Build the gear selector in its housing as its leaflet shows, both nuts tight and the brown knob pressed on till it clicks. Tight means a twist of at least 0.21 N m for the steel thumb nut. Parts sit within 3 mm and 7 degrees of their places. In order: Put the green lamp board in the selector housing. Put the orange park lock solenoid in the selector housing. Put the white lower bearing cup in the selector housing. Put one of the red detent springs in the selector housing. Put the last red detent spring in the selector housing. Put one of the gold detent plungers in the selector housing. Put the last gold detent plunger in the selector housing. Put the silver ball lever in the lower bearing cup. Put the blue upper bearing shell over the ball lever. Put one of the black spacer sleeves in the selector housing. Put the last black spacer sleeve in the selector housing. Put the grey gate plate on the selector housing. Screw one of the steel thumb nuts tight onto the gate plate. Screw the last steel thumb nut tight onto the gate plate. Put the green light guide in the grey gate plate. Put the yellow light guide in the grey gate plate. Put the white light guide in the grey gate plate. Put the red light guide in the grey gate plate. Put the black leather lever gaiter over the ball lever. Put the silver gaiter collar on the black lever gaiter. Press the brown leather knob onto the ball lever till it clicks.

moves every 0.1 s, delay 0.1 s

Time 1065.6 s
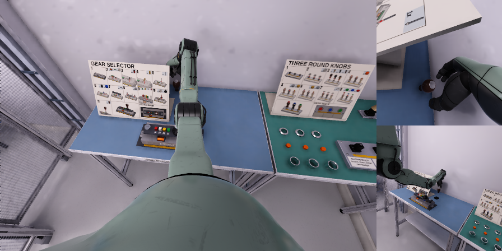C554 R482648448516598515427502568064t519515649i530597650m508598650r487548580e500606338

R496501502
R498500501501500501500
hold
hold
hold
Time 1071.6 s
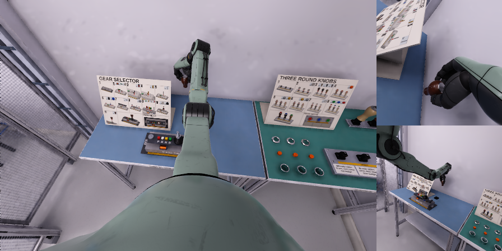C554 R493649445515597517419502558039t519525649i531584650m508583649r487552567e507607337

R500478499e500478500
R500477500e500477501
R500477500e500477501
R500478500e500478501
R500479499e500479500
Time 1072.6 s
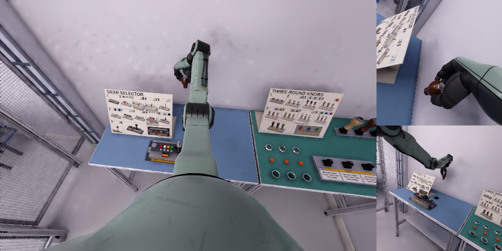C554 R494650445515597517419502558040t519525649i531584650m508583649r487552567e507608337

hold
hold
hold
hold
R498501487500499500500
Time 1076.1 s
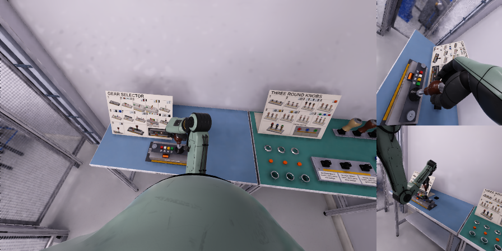C554 R486671356510598518411501545040t520525649i531584650m508583649r487552567e502663267

R499503501
R499503501
R499504500
R500504499
R500504499t503532491
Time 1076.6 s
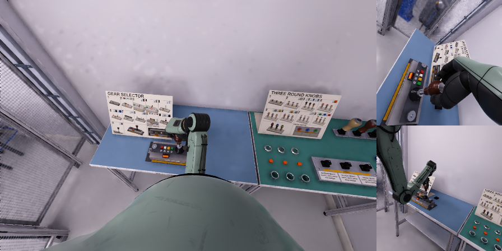C554 R485673356511598517411502545040t520525649i531584650m508583649r487552567e502663266

R500505500
R500505500
R500505500
R500505500
R500505499
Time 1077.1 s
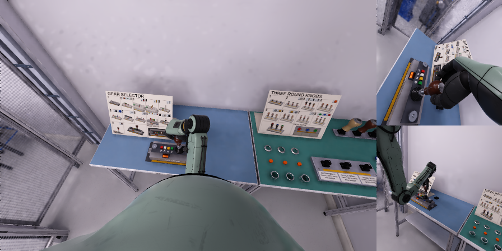C554 R485676356511598517411502545040t519525649i531584650m508583649r487552567e502663265

R500505499
R500505500
R500505500
R500505500
R500505500
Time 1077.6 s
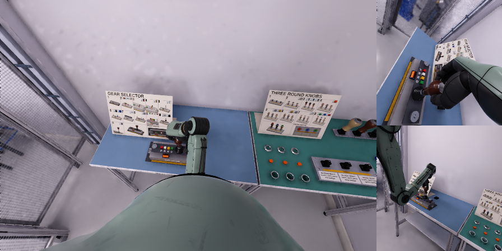C554 R485679356511598517411502545040t519525649i531584650m508583649r487552567e502664263

R500505500
R500505500
R500505500
R500505500
R500505499
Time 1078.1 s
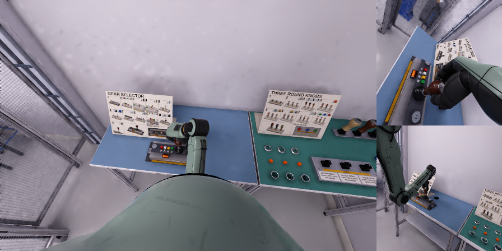C554 R485681356511598517411502545040t519525649i531584650m508583649r487552567e502664262

hold
hold
R500500501500500500500
hold
hold
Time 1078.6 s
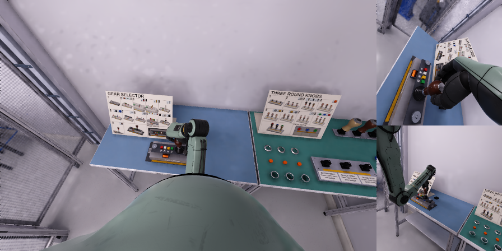C554 R485681356511598518411502545040t519525649i531584650m508583649r487552567e502664262

hold
R500500500
hold
hold
hold
hold
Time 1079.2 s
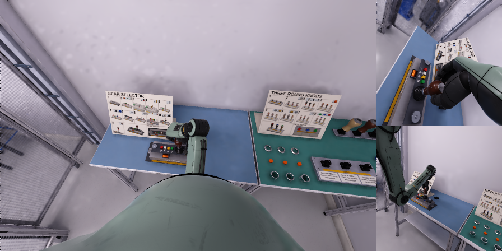C554 R485681357511598517411502545040t519525649i531584650m508583649r487552567e502664262

R500501500t502516497i499491498m500494499
R500504499t499500500i500499500m500499500
R500505499t500499500i500501500m500501500
hold
Rt501501500i500501500m500501500
Rt501500500i500501500m500501500
Rt500496500i500505500m500505500r500500501
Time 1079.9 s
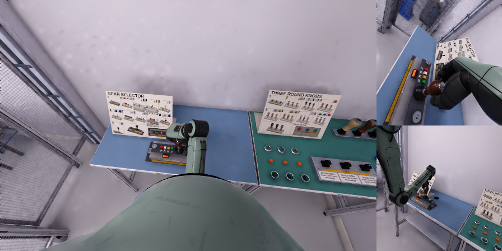C554 R485683356511598518411502545044t519522649i531586650m508585650r487552567e502664261

Rt500493500i500510500m500510500r500498505
Rt500492500i500510500m500512500r500496508
Rt501492500i500510500m500511500r500497508
Rt501492500i500509500m500509500r500499507
Rt500495500m500506500r500500505
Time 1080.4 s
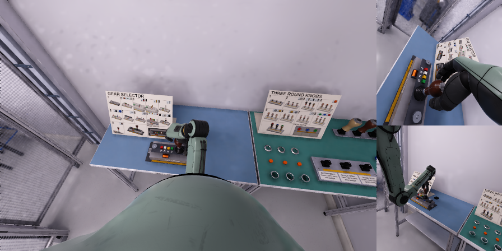C554 R485683356511598518411502545064t519514649i531597651m508597650r487549574e502664261

hold
hold
hold
hold
R500495500
R500486500
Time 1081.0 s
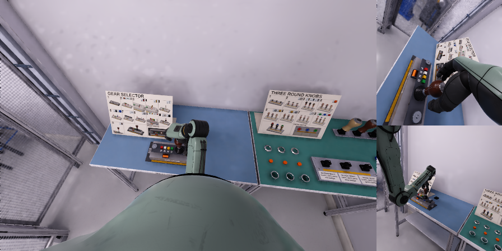C554 R485683356511598518411502545075t519509649i531603651m508603650r487549579e502664261

R496475502
R489466505
R476469511
R460483519
R454494522499499500500
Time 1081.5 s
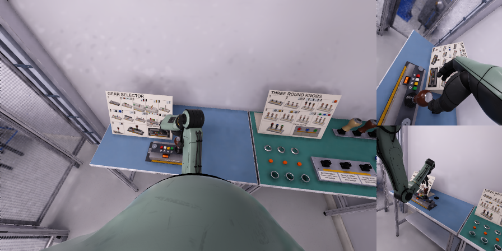C554 R477669360511598518411502545075t519509649i531603651m508603650r487549579e501662270

R458499520
R467500515
R478500510
R488500506
R496500502
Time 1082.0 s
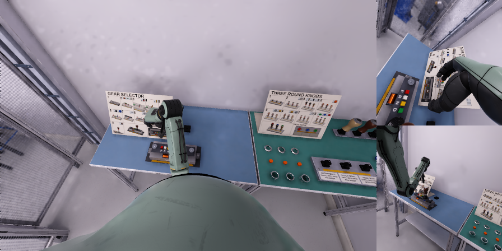C554 R459668369511598517411503545075t519509649i531603650m508603650r487549579e495659280

hold
hold
hold
hold
hold
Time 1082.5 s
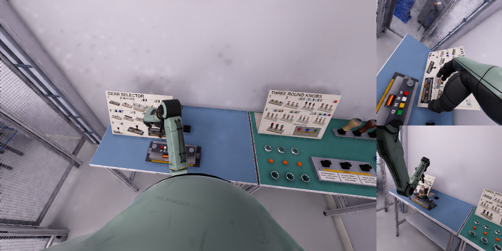C554 R459668369511598517411502545075t519509649i531603650m508603650r487549579e494659280

hold
hold
hold
hold
hold
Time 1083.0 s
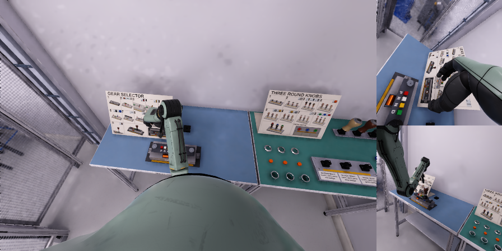C554 R459668369511598517411502545075t519509649i531603650m508603650r487549579e494659280

done
